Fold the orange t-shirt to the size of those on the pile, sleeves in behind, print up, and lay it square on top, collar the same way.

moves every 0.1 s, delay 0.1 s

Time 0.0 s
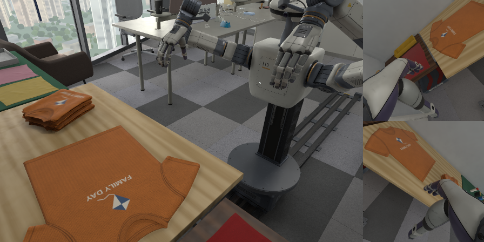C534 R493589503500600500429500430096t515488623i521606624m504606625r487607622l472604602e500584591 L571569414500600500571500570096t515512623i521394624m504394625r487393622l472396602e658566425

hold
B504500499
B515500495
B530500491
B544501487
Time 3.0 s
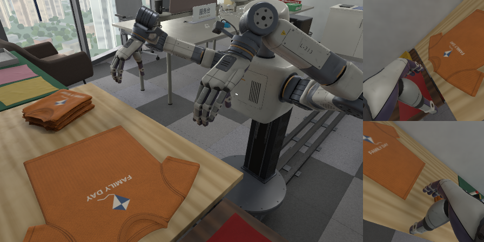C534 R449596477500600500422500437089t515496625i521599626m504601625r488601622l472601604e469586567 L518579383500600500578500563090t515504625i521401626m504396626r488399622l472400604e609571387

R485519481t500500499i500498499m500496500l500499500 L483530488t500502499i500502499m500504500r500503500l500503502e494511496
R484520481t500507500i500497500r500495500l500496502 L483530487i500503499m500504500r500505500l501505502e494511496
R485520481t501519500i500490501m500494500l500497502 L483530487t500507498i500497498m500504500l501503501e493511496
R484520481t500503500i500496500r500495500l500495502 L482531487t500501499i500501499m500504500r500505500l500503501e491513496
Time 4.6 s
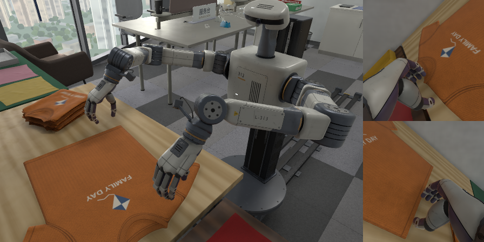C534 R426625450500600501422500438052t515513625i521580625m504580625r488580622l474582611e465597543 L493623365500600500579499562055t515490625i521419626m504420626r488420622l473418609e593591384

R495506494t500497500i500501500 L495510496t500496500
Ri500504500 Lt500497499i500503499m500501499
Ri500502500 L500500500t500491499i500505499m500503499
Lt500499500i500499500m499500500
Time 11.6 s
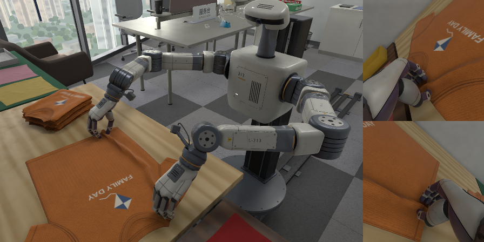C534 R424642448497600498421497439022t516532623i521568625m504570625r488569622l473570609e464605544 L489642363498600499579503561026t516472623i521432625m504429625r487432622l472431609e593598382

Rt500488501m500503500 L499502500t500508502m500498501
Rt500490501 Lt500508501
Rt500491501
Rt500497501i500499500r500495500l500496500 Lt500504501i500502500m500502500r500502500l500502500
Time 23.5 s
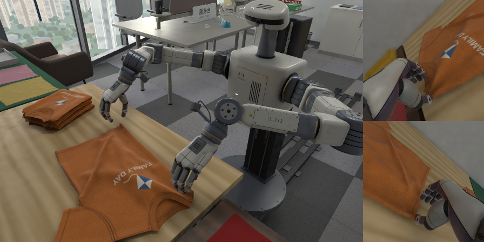C534 R435629457498600499421498439039t515520624i521574625m504574625r488575622l472577609e465599555 L501628373493600494579509561043t515482625i521424625m504424625r488423622l472421609e607593380

R475494477500501499500i500501500m500501500r500501500 L485492490502501497500t501506500i500494500m500495500r500494500l500495500
R472495474t500499500m500501500l500501500 L483493489502501497500m500496500l500496500
R471497473500501500500t500499500 L481495488502501497500t500505500i500496500m500496500r500496500l500496500
R470498473501502500500t500498500i500501500m500501500r500501500l500501500 L481496487502501498500t500504500i500496500m500496500r500496500l500496500
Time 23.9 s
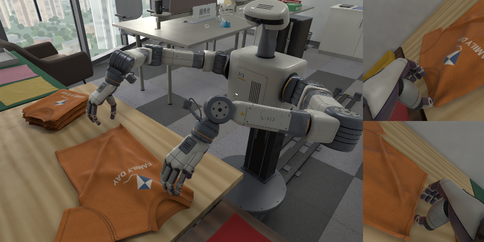C534 R427626449500600499420499440041t515519624i521575625m504575625r488576622l472577609e465597544 L496626370497600497580504560054t515488625i521418626m504419625r488418622l472416609e600591381

R472499474t500499500l500501500 L482498488502501498500e479497507
R476499477 L485499489e482497506
R485500486 L491499493500501499500l501500500
L496500498
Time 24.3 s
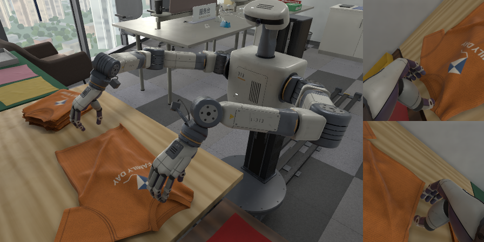C534 R415626439500600500419501441043t515518624i521576625m504576625r488576622l472579609e468596528 L489624365500600500581500559062t515491625i521415626m504415625r488414622l472412609e592590384

L500500500500500500500
hold
R500500500
hold
hold
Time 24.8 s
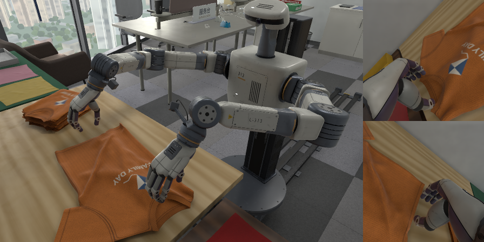C534 R414626438500600500419500441043t515518624i521576625m504576625r488577622l472579609e468596526 L489624365500600500581500559062t515492625i521415626m504415625r488414622l473412609e590591384

L500500499
hold
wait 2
R500500499 L501500500 B504501501
B516502503
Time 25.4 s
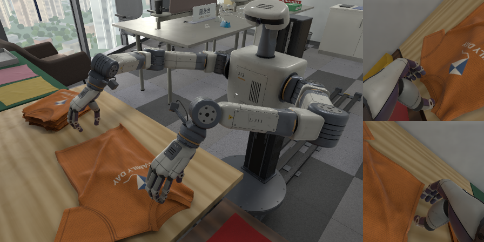C534 R414626438500600500419500441043t515518624i521576625m504576625r488577622l472579609e468596526 L489624365500600500581500559062t515492625i521415626m504415625r488414622l473412609e590591384

B533503506
B546505509
B551505510
R500501499 B546504509
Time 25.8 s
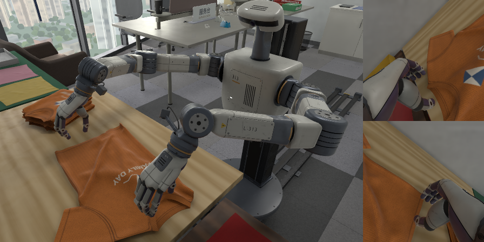C534 R408625427499600500420499440043t515518624i521576625m504576625r488577622l472579609e460596516 L483624355500600500580500560062t515492625i521415626m504415625r488414622l473412609e585591376

B534503506
B516501503
hold
hold
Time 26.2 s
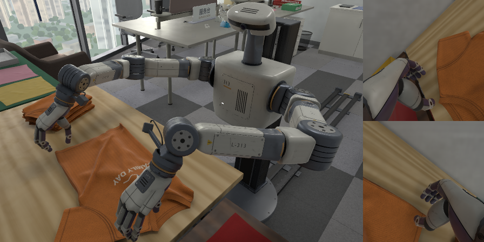C534 R398626412500600500421500438043t515518624i521576625m504576625r488577622l472579609e449596502 L475625342500600500579500561062t515492625i521415626m504415625r488414622l473412609e576591365

hold
hold
hold
hold
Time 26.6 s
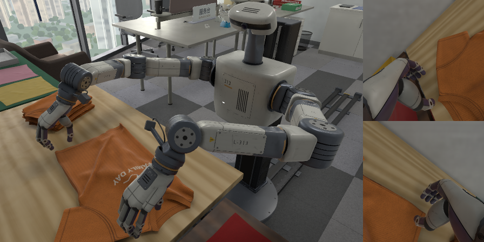C534 R399626413500600500421500439043t515518624i521576625m504576625r488577622l472579609e450596503 L476625343500600500579500561062t515492625i521415626m504415625r488414622l473412609e577591366

hold
L500500500
hold
hold
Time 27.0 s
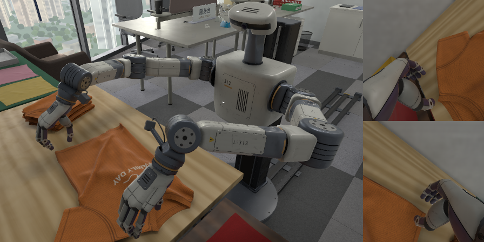C534 R399626413500600500421500439043t515518624i521576625m504576625r488577622l472579609e450596503 L476624343500600500579500561062t515492625i521415626m504415625r488414622l473412609e577591366

R496502503 L496502503
R492504506 L491505507
R488508508499500501500 L487508510499500501500
R487510509 L485510511
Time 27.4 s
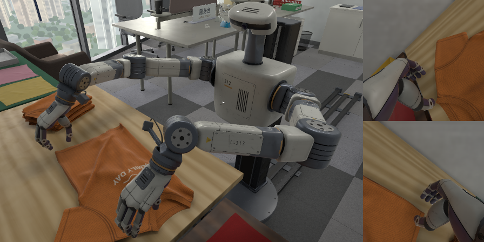C534 R397626414500600500421500439043t515518624i521576625m504576625r488577622l472579609e449596504 L474625344500600500579500561062t515492625i521415626m504415625r488414622l473412609e575591366

R488512508499500501500 L486512510
R490512507499500501500 L488514508500500501500
R493514505499500501500 L491516506499500501500
R495516504499500501500 L495517504
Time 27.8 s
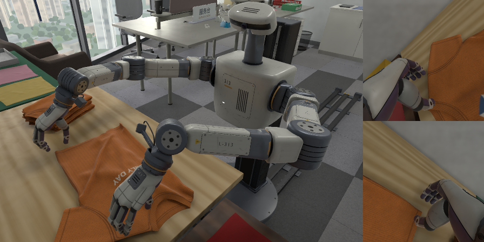C534 R393630417498600499421498438043t515518624i521576625m504576625r488577622l472579609e448599507 L469630348499600499579501561062t515492625i521415626m504415625r488414622l473412609e572593367

R498517501 L497517502
R500517500 L499518501
R500516500 L500517500
R500514500 L501515500
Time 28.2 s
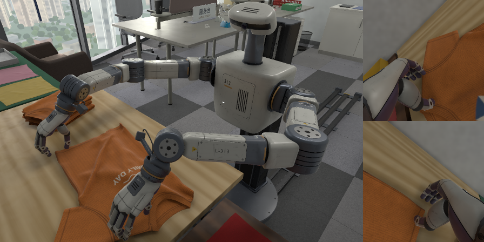C534 R392638418497600498421497438043t515518624i521576625m504576625r488577622l472579609e447602509 L467637349498600498579502561062t515492625i521415626m504415625r488414622l473412609e571596367

R500510500 L500511500e502503499
R500507500 L500508499e501499500
R500505500 L500504500e501499500
R500504500 L500503500
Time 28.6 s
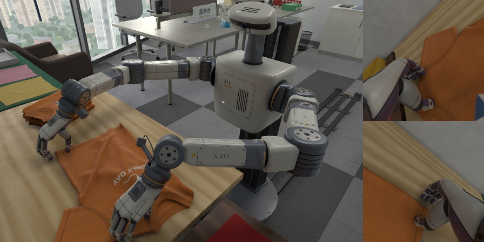C534 R392641418497600498421496439043t515518624i521576625m504576625r488577622l472579609e447604509 L467641349498600498579502561062t515492625i521415626m504415625r488414622l473412609e571597366

L500503500
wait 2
Lt500496500i500502500m500501500r500506500l500506500
R500502500t500499500 Lt500490500i500505500m500503500
Rt500499501 Lt501483498i499509499m500505499
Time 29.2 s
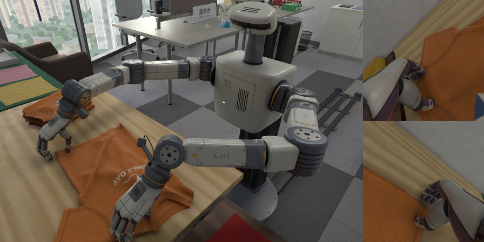C534 R392641418497600498421497439043t515518624i521576625m504576625r488577622l472579609e447604509 L468642349498600498579502561061t515491625i521415626m504415625r488415622l473413610e571598366

Lt501482498i499509499m500506499r500503500l500502500
Rt500498501 Lt501484497i500509499m500507499r500505500l500505500
Lt500492499i500507500m500507500r500507500l500507500
Lt500497500i500504500r500507500
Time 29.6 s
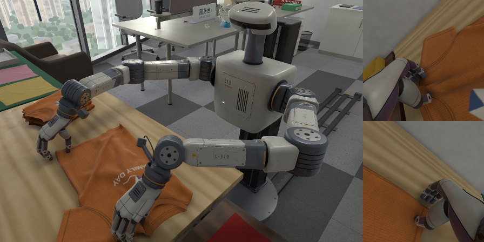C534 R392641418497600498421497439043t515518625i521576625m504576625r488577622l472579609e447604509 L468642349498600498579502561036t516474623i521425625m504421624r488421622l473419610e571598366

Rt500497500 Lt499503501i500501500m500502500r500503500
Lt499508502i500497501m500499501r500498500l500498500
Lt499512502i500495501m500497501r500496500l500496500
Lt499512502r500496500
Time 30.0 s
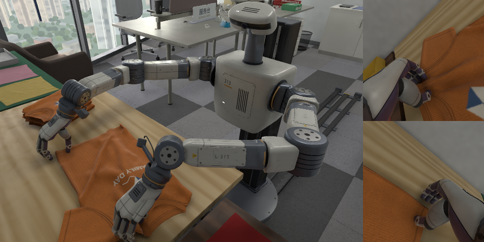C534 R392641418497600498421497439043t515518625i521576625m504576625r488577622l472579609e447604509 L468642349498600498579503561031t516472623i521428625m504426625r488427622l473424609e571598366

Lt499510501i500496500
Lt500508500i500499500
Lt500507500
Rt500500499r500496500l500496500 Lt500501500r500504500l500504500
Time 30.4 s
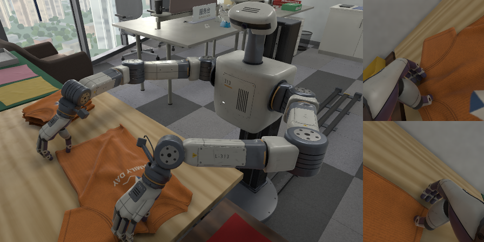C534 R392641418497600498421496439044t515518625i521576625m504576625r488577622l472579609e447604509 L468642349498600498579503561044t515482624i521423625m504423625r488423622l473421609e571598366

Rt500506499i500497500m500499500r500494500l500494500 Lt501491499i500503499m500502499r500506500l500506500
Rt500501500i500500501m501500500r500498500l500497500 Lt501484498i500507499m500504499
Rt500506500i500497500m500498500r500498500l500498500 Lt502480497i500509499m500505499
Rt500502500i500497500m500496500r500501500l500501500 Lt501485497i500507499l500501500
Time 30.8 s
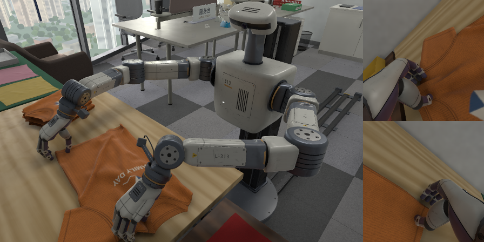C534 R392641418497600498421497439040t515520624i521575625m504576625r488572622l472574609e447604509 L468642349498600498579502561037t515478624i521426625m504425625r488428622l473426609e571598366

Rt500504500i500496499m500498500r500497500l500497500 Lt501490498i500506499m500504500r500503500l500503500
Rt500501500i500499500m500498500r500501500l500501500 Lt500498500i500503500m500503500r500504500l500504500
Rt500506500i500497500r500496500l500496500 Lt499503501i500501500r500505500l500505500
Rt500502500i500498500m500497500r500499500l500499500 Lt499505502i500499501
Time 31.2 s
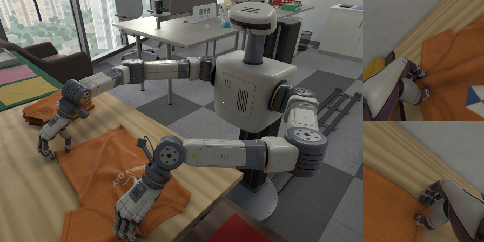C534 R392641418497600498421497439036t515522624i521571625m504573625r488571622l472573609e447604509 L468642349498600498579503561016t517463621i521434624m504430624r488431622l472429610e571598366

Rt500505500m500499500r500495500l500496500 Lt499506502r500501500l500501500
Rt500502500i500497500m500496500r500498500l500499500 Lt499508502i500496501m500499501r500499500l500499500
R499502499t500504500i500498500m500499500r500496500l500496500 Lt500500501i501500500m500500501r500501500l500501500
Rt500501500m500497500r500501500l501500500 Lt500494499i500503500m500502500r500502500l500502500
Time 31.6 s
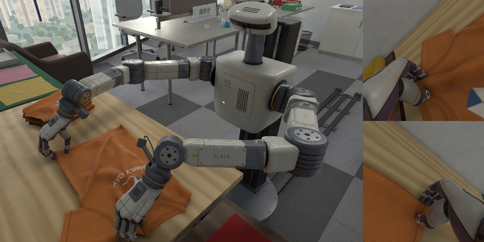C534 R392641418497600498421497439031t515524624i521570625m504571625r488568622l472571609e447604509 L468642349498600498579503561021t516468623i521433625m504431624r488434622l472432610e571598366

Rt501506499i500498500r500497500l500496500 Lt501492498i500505499
Rt501512497i500494499m500497499r500497500 Lt500495499i500503500r500502500l500502500
Rt501515496i500493498m500497499 Lt500500501i500501500m500501500r500502500l500502500
Rt501513497i500493498m500496499r500497500l500498500 Lt500501500
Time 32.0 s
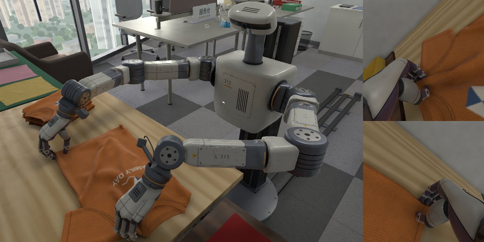C534 R392641418497600498421497439022t515530623i521566625m504568625r488565622l472567609e447604509 L468642349498600498579503561014t516463622i521436624m504432625r488436622l472434610e571598366

Rt501509498i500495499l500498500 Lt500497499i500502499m500502500r500502500l500502500
Rm500497500r500498500l500498500 Lt500495499i500503500m500503500
Rt500505499i500496500m500497500r500498500l500497500 Lt501491497i500506499m500504499
Ri500496499m500497500r500497500l501497500 Lt501491497
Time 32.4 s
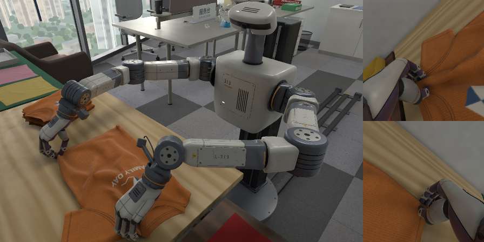C534 R392642418497600498421497438005t516542621i521560624m504564624r488562622l472564609e447604509 L468642349498600498579503561011t516462622i521437624m504434624r488438622l472436610e571598366

Rt500505499i500495499m500497500r500497500l501497500 Lt501492497i500505498m500503499r500502500l500502500
Rt500505498m500497499r500497500l500497500 L500500500
Rt500506498i500494498m500497499r500497500
Rm500497499l500498500
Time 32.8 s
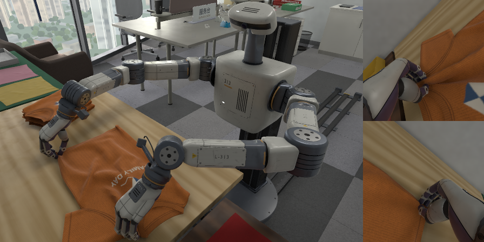C534 R392642418497600498421497438001t516543621i521559624m504561624r488559622l473561609e447604509 L468642349498600498579503561003t516457621i521440624m504437624r488439622l472438610e571598366

Ri499494498
Rt500506498r500499500l500499500
Rl500499500 Li499505499
Ri500493498 Lm500502500
Rm500498500
Rt501507498 Li500505499r500501500l500501500
Rr500499500l500499500 Lt500494498
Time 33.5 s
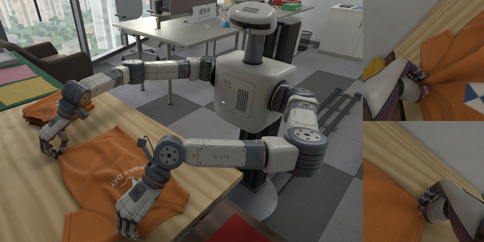C534 R392642418497600498421496439000t516544621i521558625m504559624r488556622l472558609e447604509 L468642349498600498579503561002t516456621i521440624m504438624r488440622l472439610e571598366

Ri499493498m500497499 Lm500502500
Rt500508497i499492498r500498500l500498500 Li500506498r500501500
Lt501493498l500501500
Rm500497499 Lr500501500
Ri500491497 Lm500502499
Rt501509497m500497499 Lr500501500
Rr500499500 Lt500493497i500507498m500503499l500501500
Rl500499500
R499501501m500496499 L499501500
Rt500510496 Lt500492497
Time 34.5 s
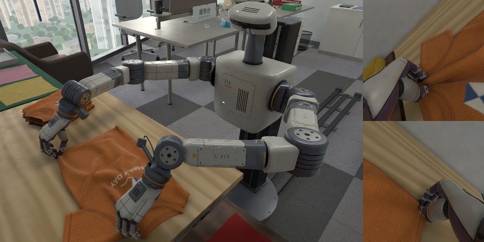C534 R392642418497600498421496438000t516544622i521558625m504558624r488553622l472555609e447604509 L468642349498600498579503561002t516456621i521440625m504439624r488442622l472441609e571598366

hold
Ri499490497r500499500
Lr500501500
Rl500499500
R500498500 L500499500
R501493501 L500495500
R501488502501500499500t501511496 L500491500501500500500
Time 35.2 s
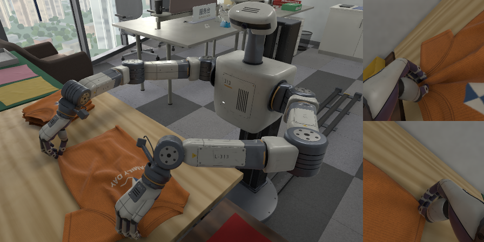C534 R392642418497600498421496438000t516543622i521558626m504557625r488552622l472555609e447604509 L467642349498600498579503561002t516456621i521440625m504439624r488443622l472441609e571598366

R501483504m501496499 L500488500
R502481504501500499500 L500487500501500499500
R502479504i500490496r500499500 L500486500
R503478504501500499500i500489496m500496498l500499500 L499484500501500499500
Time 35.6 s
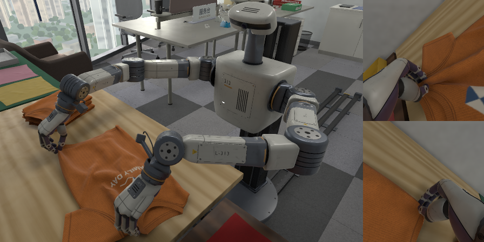C534 R392636420498600499421498439000t516543622i521558626m504557625r488552622l472554609e447601510 L467638349499600499579502562001t516456621i521440625m504439624r488443622l472441609e571596367

R503477505501500499500 L500482500
R504474505501500499500 L500481500500500499500
R504474505 L500480501
R505473505 L500480501
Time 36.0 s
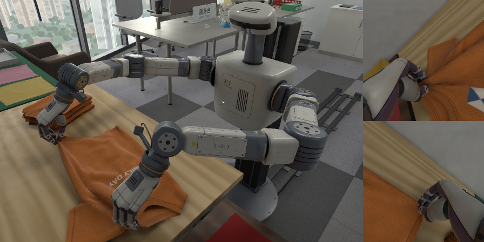C534 R393627421499600500421499438000t517543623i521558626m504556625r488551622l472553609e447597510 L467631349500600500579500562001t516456621i521440625m504439624r488443622l472441609e570593368

R505473505 L501479500
R506471506 L501479500e499487504
R506470506 L501478501
R506470506 L501478501
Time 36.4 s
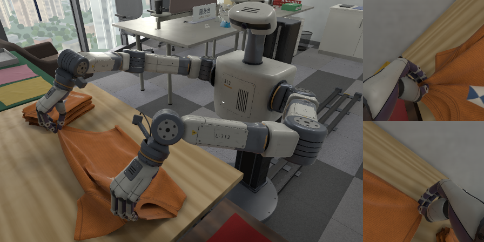C534 R395618423500600500421500439000t517543623i521557626m504556625r488551622l472553609e448592511 L468624349500600500579500562001t516456621i521440625m504439624r488443622l472441609e569590369

R506470506 L501478501
R506470506 L500478500
R506470507 L500478500
R506472507 L501478501
